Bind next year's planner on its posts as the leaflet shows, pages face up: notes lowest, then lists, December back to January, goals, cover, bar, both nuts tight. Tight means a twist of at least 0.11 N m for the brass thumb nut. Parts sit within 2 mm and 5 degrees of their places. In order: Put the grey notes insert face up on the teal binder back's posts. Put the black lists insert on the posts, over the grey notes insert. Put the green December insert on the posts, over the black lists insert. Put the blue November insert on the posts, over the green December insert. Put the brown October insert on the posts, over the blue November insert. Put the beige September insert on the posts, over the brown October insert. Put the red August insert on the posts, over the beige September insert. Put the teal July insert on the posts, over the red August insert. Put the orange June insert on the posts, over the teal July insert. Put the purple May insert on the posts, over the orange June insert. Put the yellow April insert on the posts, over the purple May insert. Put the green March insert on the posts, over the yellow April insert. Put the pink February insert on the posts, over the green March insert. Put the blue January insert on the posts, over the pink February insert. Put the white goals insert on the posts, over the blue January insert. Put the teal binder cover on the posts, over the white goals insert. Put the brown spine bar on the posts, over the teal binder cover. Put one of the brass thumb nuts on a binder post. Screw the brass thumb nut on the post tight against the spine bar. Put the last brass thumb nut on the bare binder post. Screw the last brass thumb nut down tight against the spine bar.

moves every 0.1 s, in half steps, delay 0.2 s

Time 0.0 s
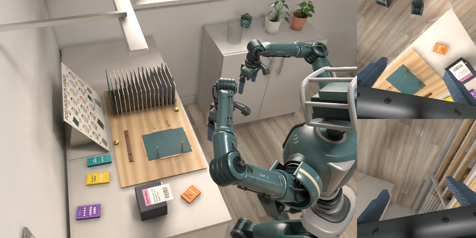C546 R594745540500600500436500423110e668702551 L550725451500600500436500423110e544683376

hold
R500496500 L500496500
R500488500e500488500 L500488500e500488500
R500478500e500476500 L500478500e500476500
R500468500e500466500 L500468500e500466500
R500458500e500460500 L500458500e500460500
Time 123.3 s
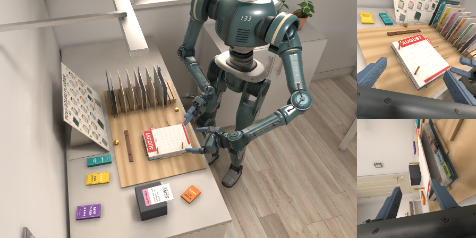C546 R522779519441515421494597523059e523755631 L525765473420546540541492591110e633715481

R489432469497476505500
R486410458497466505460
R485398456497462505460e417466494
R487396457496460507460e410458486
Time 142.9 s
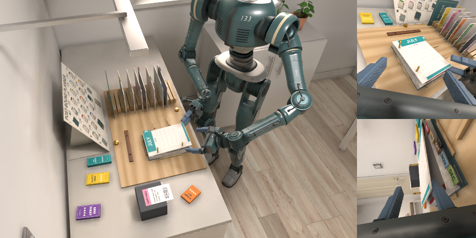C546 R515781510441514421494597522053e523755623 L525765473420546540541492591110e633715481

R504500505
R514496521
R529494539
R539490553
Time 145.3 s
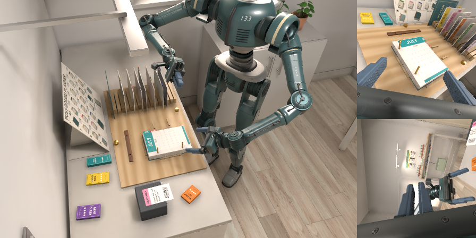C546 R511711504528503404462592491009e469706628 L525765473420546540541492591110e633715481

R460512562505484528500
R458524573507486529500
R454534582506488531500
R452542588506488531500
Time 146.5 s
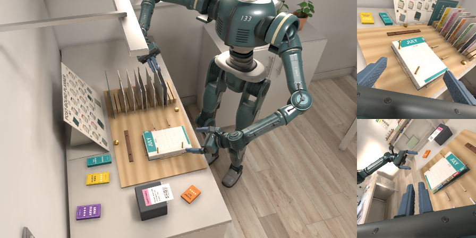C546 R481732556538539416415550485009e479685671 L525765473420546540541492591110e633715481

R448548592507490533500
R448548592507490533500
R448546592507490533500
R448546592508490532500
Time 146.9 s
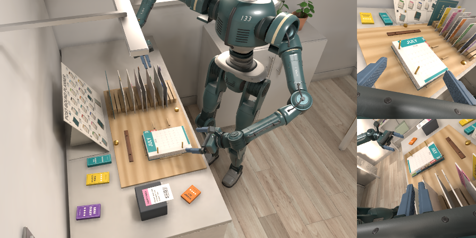C546 R470742575532552421406529481009e484679678 L525765473420546540541492591110e633715481

R448546592508490532500
R449548591506490531500
R455550580504492527500
R469552558496496516500
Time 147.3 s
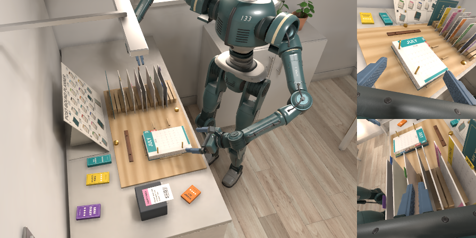C546 R459752595524562426403508475009e488675682 L525765473420546540541492591110e633715481

R483548536493498505500
R494528515
hold
hold
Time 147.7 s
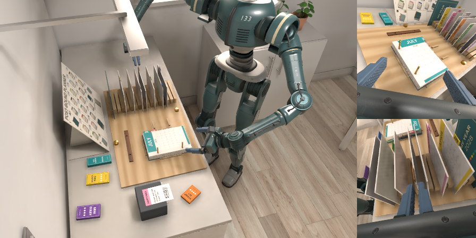C546 R454761603521562424404500473009e486677681 L525765473420546540541492591110e633715481

R500500500
hold
R500504496
R503508490
R506516481
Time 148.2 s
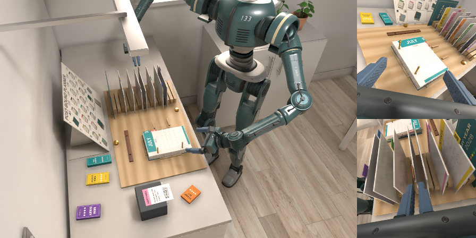C546 R454761603521562424404500473009e486677680 L525765473420546540541492591110e633715481

R509524471
R509524471
R506518476
R503510486
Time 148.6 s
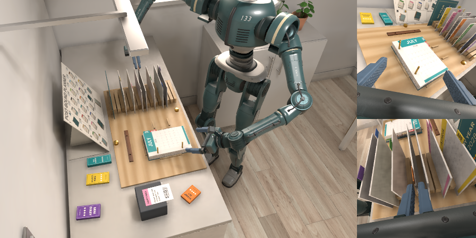C546 R456765599521562424404500473009e484680678 L525765473420546540541492591110e633715481

R501504494
hold
R500500500497500501491
hold
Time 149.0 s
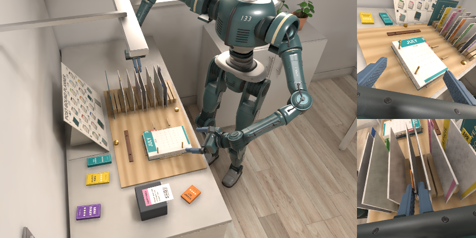C546 R457767596521562424404500473009e483682677 L525765473420546540541492591110e633715481

R500500500500500500500
hold
hold
hold
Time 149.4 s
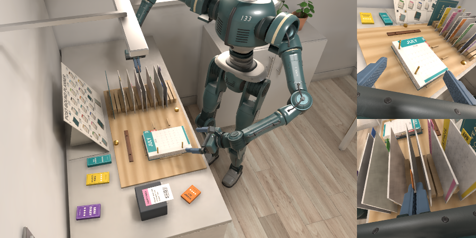C546 R457767596521561424404500473003e483682677 L525765473420546540541492591110e633715481

R502486496498500499500
R503468490496500498500
R504436480492500498500
R507412474486500497500
R508396468484500496500e522478526
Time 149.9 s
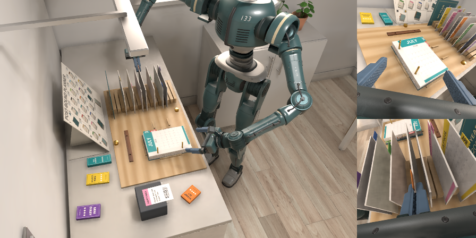C546 R457763595522560423404500473003e485679679 L525765473420546540541492591110e633715481

R509390466482500495500
R509388466482500495500
R509390466482500495500
R509390466482500495500
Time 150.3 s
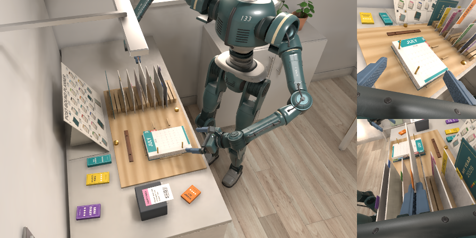C546 R459741588523550417404500473003e490675684 L525765473420546540541492591110e633715481

R508394464483500493500
R507404454485502490500
R506418442484506487500
R503436427485508481500
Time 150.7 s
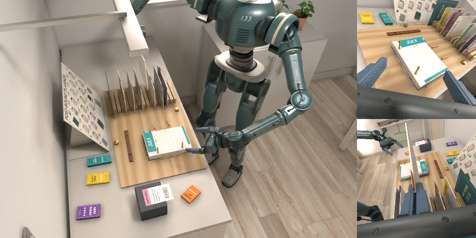C546 R461716580525538411404502474003e492673685 L525765473420546540541492591110e633715481

R504450413488510475500
R501464401491512470500
R499474393490516467500
R499480388490516467500
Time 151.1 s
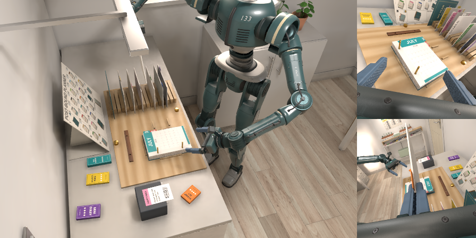C546 R462705565524528407403514479003e485678678 L525765473420546540541492591110e633715481

R499482388491516466500
R497482387491516466500
R496484389491516466500e459528416
R499486393491516466500
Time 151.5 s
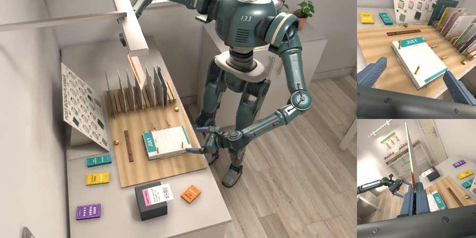C546 R462701541520517403408536488003e474687663 L525765473420546540541492591110e633715481

R502490399490518467500
R507498408492518468500
R511506417492518468500
R517516430493518471500
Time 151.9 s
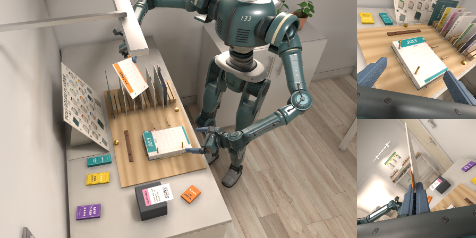C546 R462698519511507401418557495003e468691646 L525765473420546540541492591110e633715481

R523526440493518471500
R527532451492518473500
R533540461494518474500
R538548473494518477500
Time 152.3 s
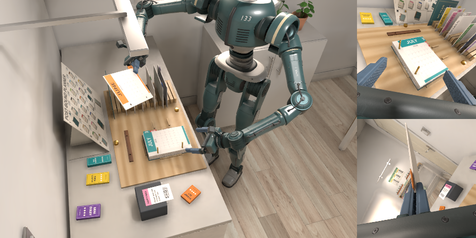C546 R466702505499501400433574501003e468701634 L525765473420546540541492591110e633715481

R544554483494520477500
R549564494494520477500
R555570503494520478500
R560578512494520481500
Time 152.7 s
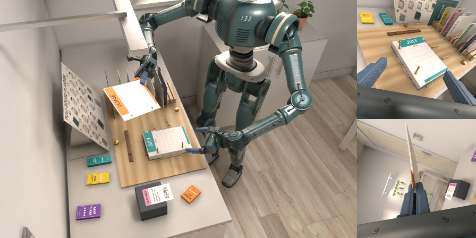C546 R474712500485499401448585507003e475717629 L525765473420546540541492591110e633715481

R563584518494522481500
R564586521495520479500e583586506
R563586523495520479500e587576506
R565586524494520481500e594570507
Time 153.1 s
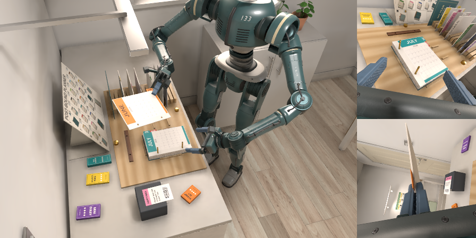C546 R488732503468499405465593511003e491737629 L525765473420546540541492591110e633715481

R566588522494522481500
R566588522497522480500
R566586522497520480500
R563586523496518482500
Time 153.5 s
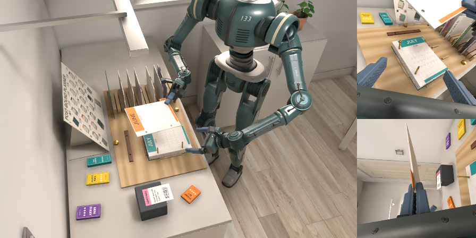C546 R500747507455501411479597512003e511751630 L525765473420546540541492591110e633715481

R558584520496518482500
R544576510497514485500
R529564502499510490500e530506482
R514546496
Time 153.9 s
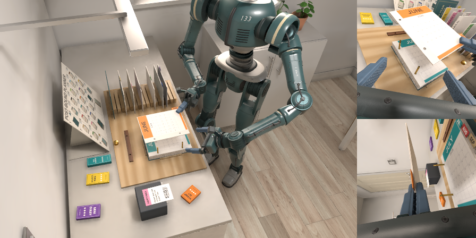C546 R512765512443506418494599511003e528756630 L525765473420546540541492591110e633715481

R502530492
hold
R499504497
hold
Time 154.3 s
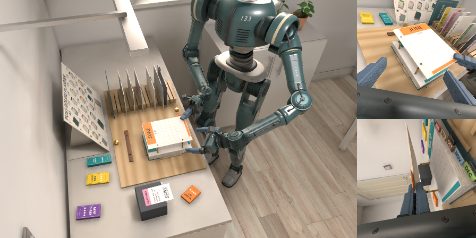C546 R515774511441507420497599511003e529756627 L525765473420546540541492591110e633715481

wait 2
R500500500
R499502502497502501500
R499506502
R502510501
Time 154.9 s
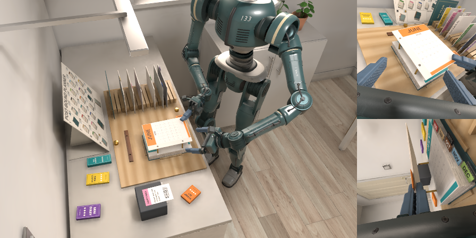C546 R515775511441507420497599511003e529756627 L525765473420546540541492591110e633715481

R500512500
R500512500
R500510500
R500510500
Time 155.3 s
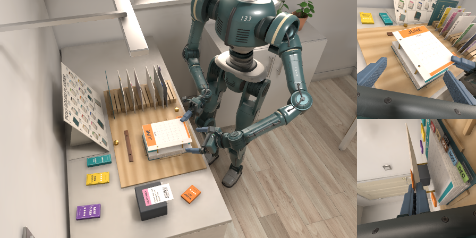C546 R515777511440507420497599510003e529756626 L525765473420546540541492591110e633715481

hold
hold
hold
R501504498505500503500
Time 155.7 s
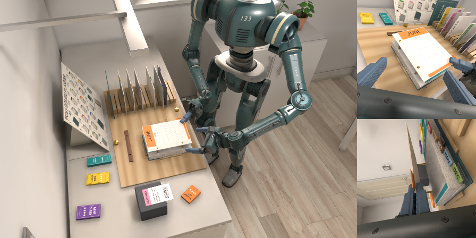C546 R515778511440506420497599510003e529756626 L525765473420546540541492591110e633715481

R501508498510498503500
R501510498512498502500
R501514498514500503500
R502516496517500502500
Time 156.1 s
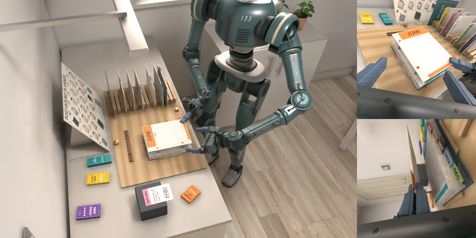C546 R515778511440508420496599513003e529756626 L525765473420546540541492591110e633715481

R500506496510500503540
R501504498506500501540
R501502498502500501540
R501500498500500500534
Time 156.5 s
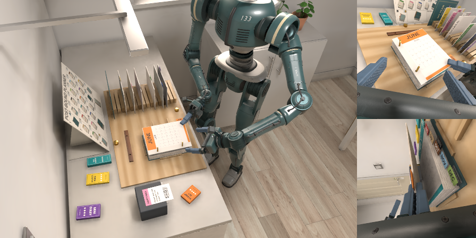C546 R515781510440514421494597522012e531756625 L525765473420546540541492591110e633715481

R500500500
hold
hold
hold
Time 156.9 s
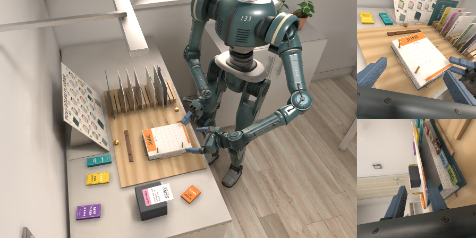C546 R515781510440515421494597522046e531756625 L525765473420546540541492591110e633715481

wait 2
Re488498498
Re469494490
Re456490485
Re455488482
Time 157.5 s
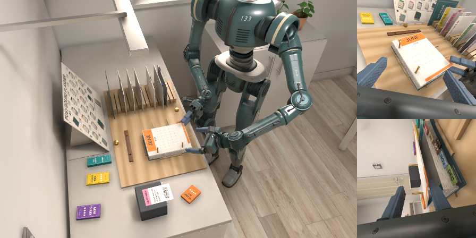C546 R515781510440514421494597522046e528756624 L525765473420546540541492591110e633715481

R501498503e458488484
R512496516e476494503
R525494534e495500522
R539492550
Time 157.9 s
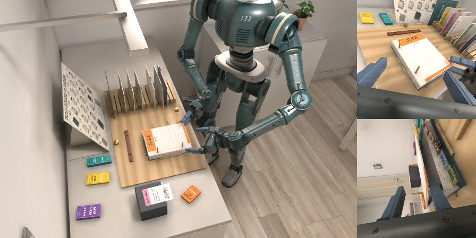C546 R515781511440514421494597522046e520754622 L525765473420546540541492591110e633715481

R541486554499498502500
R527478530499494502500
R507466499496490503500
R494438474494482503500
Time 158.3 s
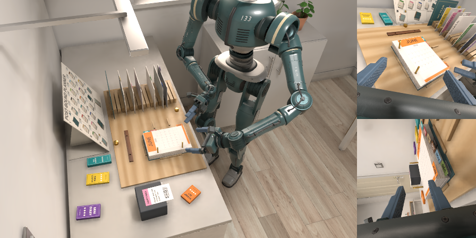C546 R523779521441514421494597522046e521754630 L525765473420546540541492591110e633715481

R489412465491472504464
R490396460490466506500
R491392459490464506500e423464490
R489390458490464506500e421458482
